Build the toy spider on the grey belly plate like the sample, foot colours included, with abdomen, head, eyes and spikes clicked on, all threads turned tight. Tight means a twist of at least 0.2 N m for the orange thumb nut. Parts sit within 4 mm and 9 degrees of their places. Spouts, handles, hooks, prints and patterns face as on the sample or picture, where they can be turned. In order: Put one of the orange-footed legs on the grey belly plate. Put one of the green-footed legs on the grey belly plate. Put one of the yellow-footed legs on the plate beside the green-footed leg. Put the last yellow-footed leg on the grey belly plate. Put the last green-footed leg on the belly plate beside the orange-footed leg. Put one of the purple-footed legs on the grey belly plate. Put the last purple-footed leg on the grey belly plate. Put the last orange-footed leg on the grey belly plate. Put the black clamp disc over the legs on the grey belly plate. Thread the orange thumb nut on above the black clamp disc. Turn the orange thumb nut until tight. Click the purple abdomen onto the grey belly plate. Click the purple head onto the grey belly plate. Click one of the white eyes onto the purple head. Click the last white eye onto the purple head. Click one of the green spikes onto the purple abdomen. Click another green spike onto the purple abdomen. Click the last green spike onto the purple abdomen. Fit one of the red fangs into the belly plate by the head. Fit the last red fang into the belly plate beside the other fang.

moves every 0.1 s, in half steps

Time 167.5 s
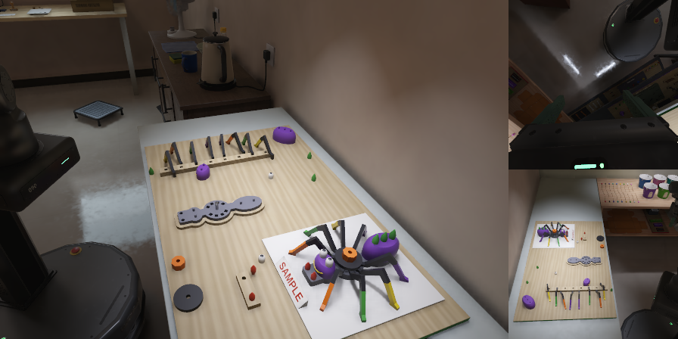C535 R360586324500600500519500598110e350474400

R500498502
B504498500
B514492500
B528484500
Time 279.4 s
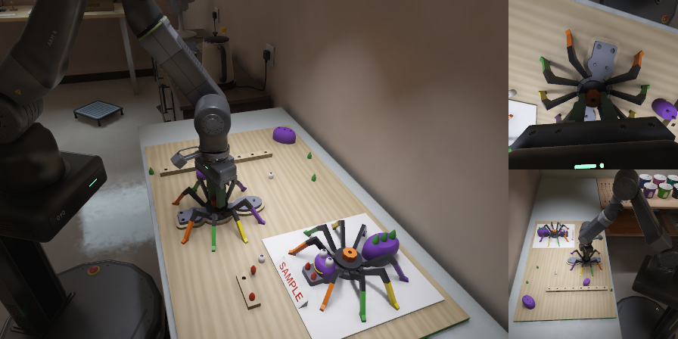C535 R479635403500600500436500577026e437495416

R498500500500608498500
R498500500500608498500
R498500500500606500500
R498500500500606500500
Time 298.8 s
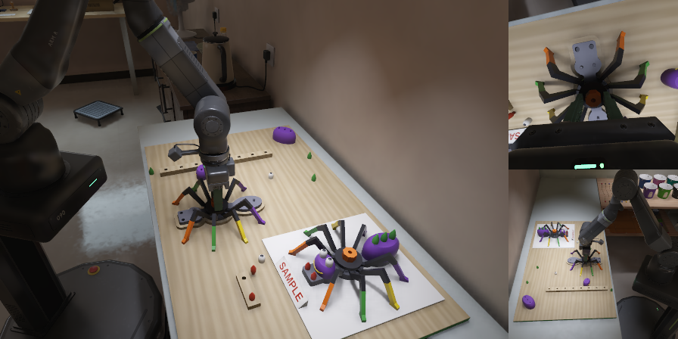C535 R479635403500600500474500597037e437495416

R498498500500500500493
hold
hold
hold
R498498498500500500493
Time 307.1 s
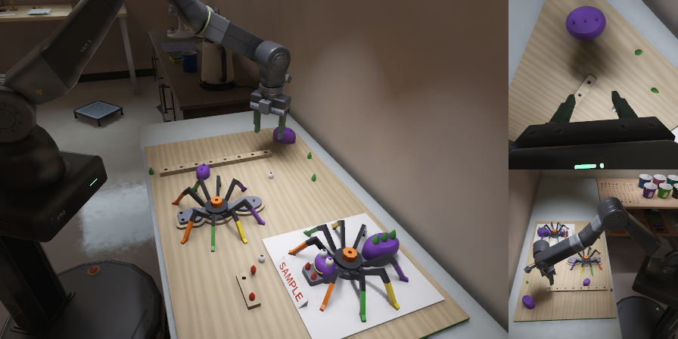C535 R515623473500600500589500455069e441510450

R547498594500466500500
R547500594500466498500
R545508590502468498500
R541514582502472500500
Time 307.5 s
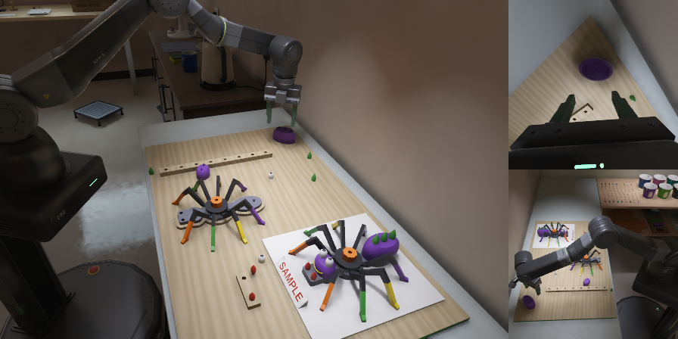C535 R526624494500600500598500478069e446525461

R529522560502478500500
R518526535502478498500
R507514516502448498500
R500502504500412500500
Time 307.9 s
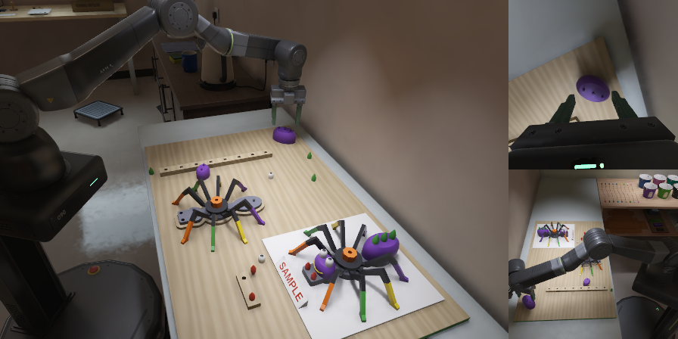C535 R529629501500600500600500503069e449537466

R498498498500396500500
R498498498500392500500
R498496498500392500500
R498498498500400500500
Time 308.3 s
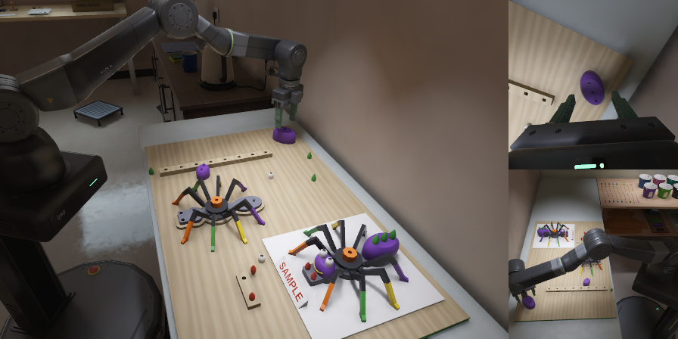C535 R529628501500600500559500581069e450537466

R498498498500438500500
hold
hold
R498498498502500500500
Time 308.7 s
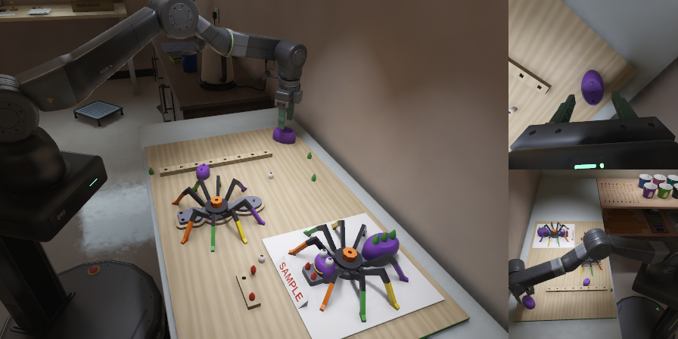C535 R529629501500600500544500590069e450537466

hold
hold
hold
hold
R498510498500502500500
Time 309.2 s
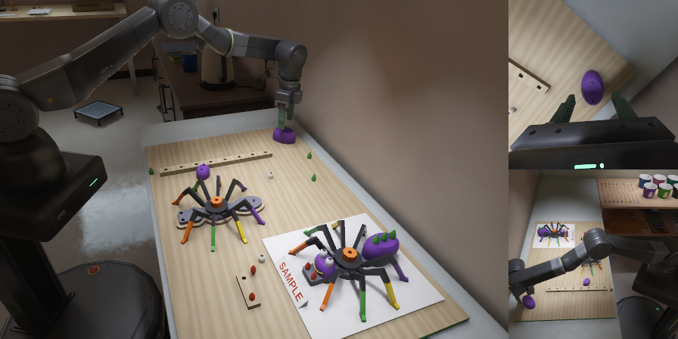C535 R529629501500600500544500590069e450537466

R498524496500506500500
R498538496
R498544498
R498540498
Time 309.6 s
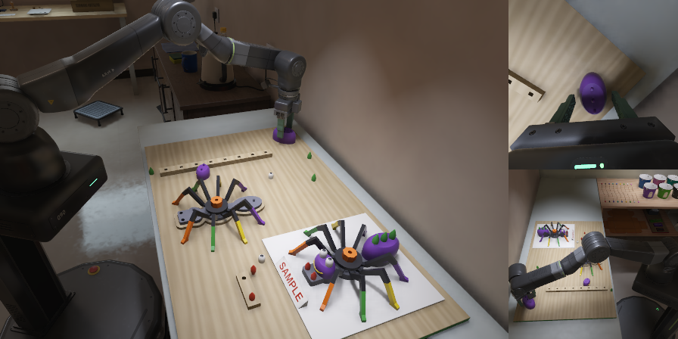C535 R529638501500600500546500589069e451541467

R498528498
R496514498
hold
hold
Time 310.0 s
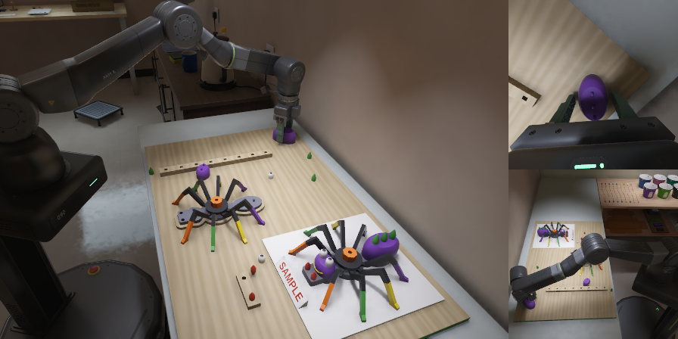C535 R529641501500600500546500589069e452543467

R500498498500500498460
R500498498500500498460
R498498500500500500460
hold
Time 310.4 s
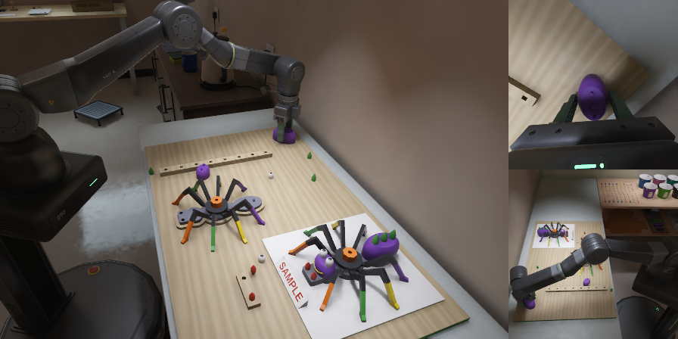C535 R529641501500600500546500589054e452543467

R498498498500500500460
R498498498500500500490
R498498498500500500490
R498498498500500500490
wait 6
R498480498
R496458494
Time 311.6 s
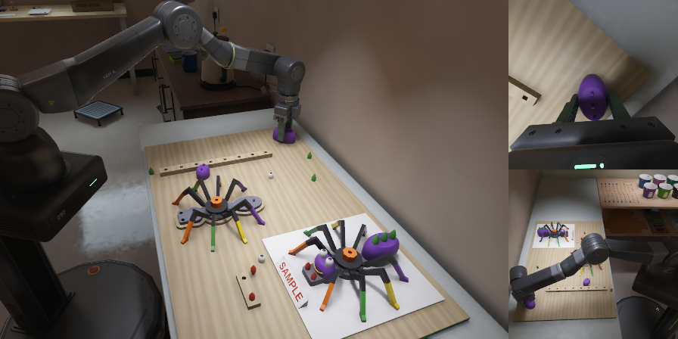C535 R529640501500600500546500589053e451543467

R491430478500494500500
R484414457500488500500
R474424429500482500500
R467452408500478500500
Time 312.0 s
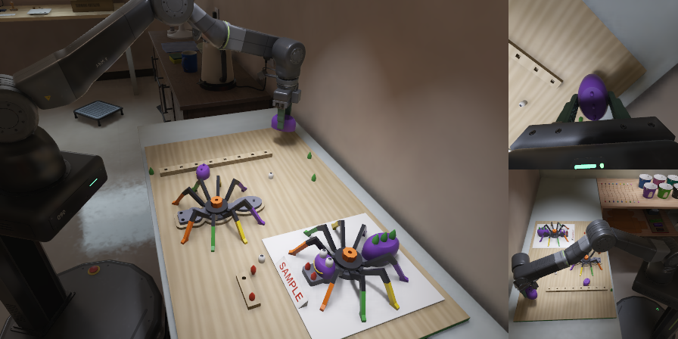C535 R526624491500600500538500592053e447526461

R464476400500476500500
R462492398500474500500
R462498396498472500500
R464498396498474500500
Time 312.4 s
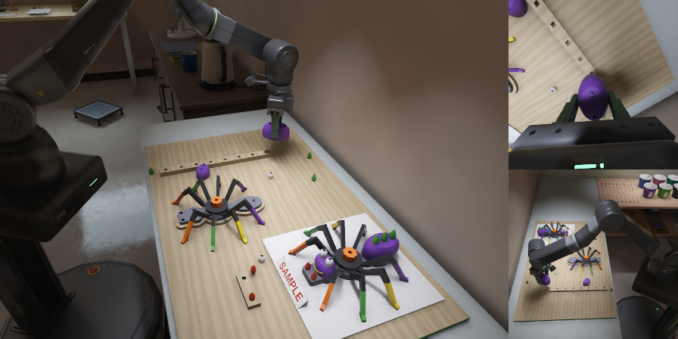C535 R518621469501600500519500598053e443511449

R464498396500474500500
R462498396500474500500
R462496396498474500500
R462496396498474500500
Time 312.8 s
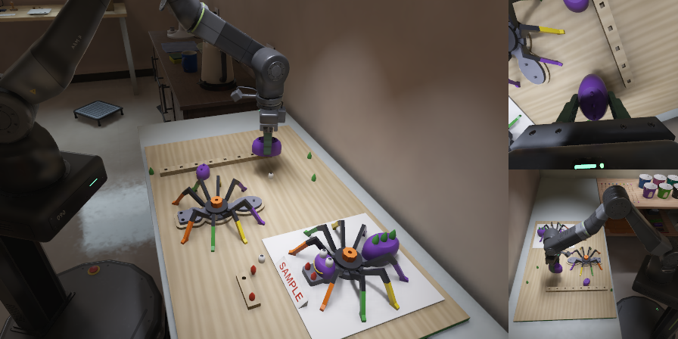C535 R511621446501600500499500600053e440502437

R464498396500474500500
R464498396500474500500
R464498398500474500500
R465498404498474500500
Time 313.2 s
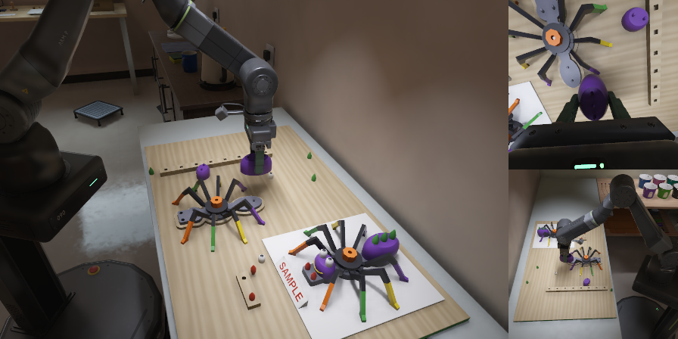C535 R504621426501600501481500598053e438496425

R472502423498480500500
R481508447500486500500
R490530472
R493550490
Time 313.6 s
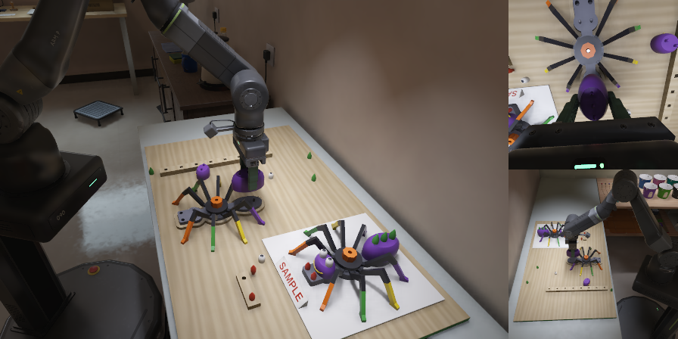C535 R499625410501600501467500595053e438496419

R498548498
R498534500
R498516500
R498504500
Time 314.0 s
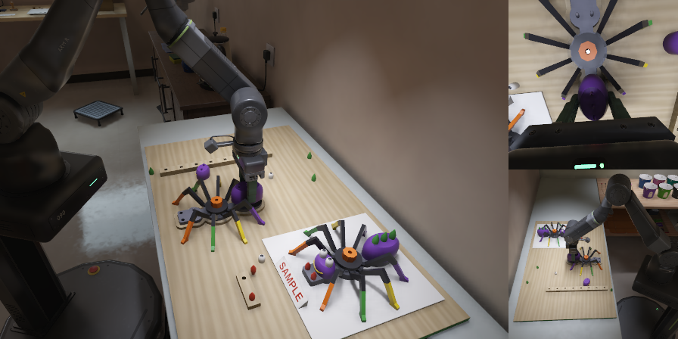C535 R499633410500600500468500595053e443500419

hold
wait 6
R498502500
R500506500
R500508500
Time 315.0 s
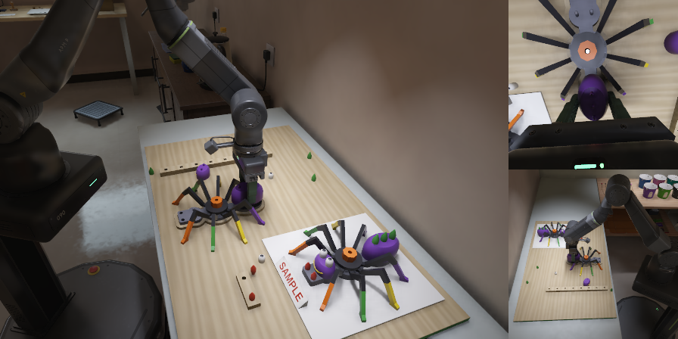C535 R499634410501600500468500595053e443501419

R498508498
R496508498
R498506498
R498502500
